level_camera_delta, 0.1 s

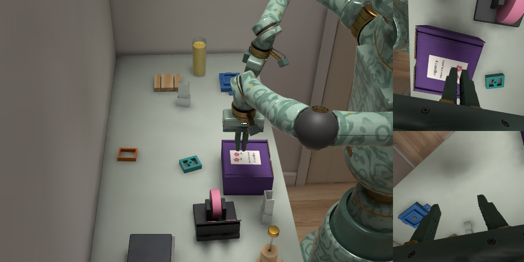R 182 1008 1412, -16 99 5, -36 -1 -93, 62. L 131 1015 1110, -1 100 1, -100 -1 -1, 6. Base. Camera 1170, 0 65 76, 100 0 0

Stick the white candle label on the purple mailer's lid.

R500500500500500500500 L509476460500500500540 B500500500
